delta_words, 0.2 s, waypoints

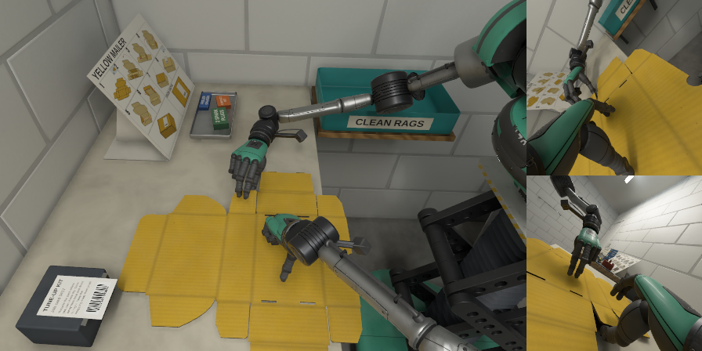R -30 633 599, -21 75 -62, -26 -66 -71, 55, tips 15 12 124, 24 82 125, 6 82 125, -10 40 66, -22 40 59. L 50 642 430, -23 97 1, 5 2 -100, 96, tips 15 11 123, 24 -104 125, 6 -104 126, -10 -41 66, -21 -39 59. Base. Camera 670, 1 69 72, 100 -2 0

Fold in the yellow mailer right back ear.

R right 0 tipaway 0 open 1t500500500i500500500m500500500r500500499l500500499 L left 7 down 13 near 19 cw 1t500500500i500500500m500500500r500500500l500500500 B500500500
